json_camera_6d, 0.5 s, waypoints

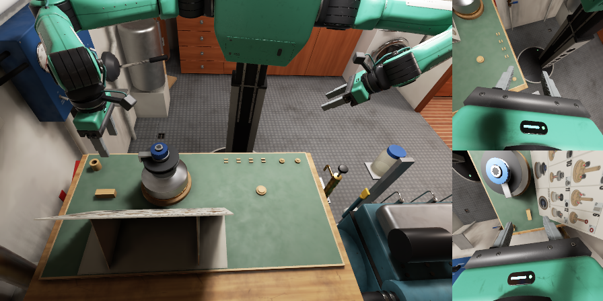R -303 -23 636, -6 65 76, 3 76 -65, 66. L 335 -163 809, -62 25 74, 45 -67 60, 59. Base. Camera 1685, 6 -65 -76
{"right": {"position": [-0.303, -0.023, 0.636], "rotation": [0.998, 0.017, 0.058, 0.025, 0.758, -0.651], "gripper": 0.066}, "left": {"position": [0.335, -0.163, 0.809], "rotation": [-0.646, -0.702, -0.300, 0.447, -0.667, 0.596], "gripper": 0.059}, "base": [0.000, 0.000, 0.000]}

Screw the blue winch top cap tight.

{"done": true}
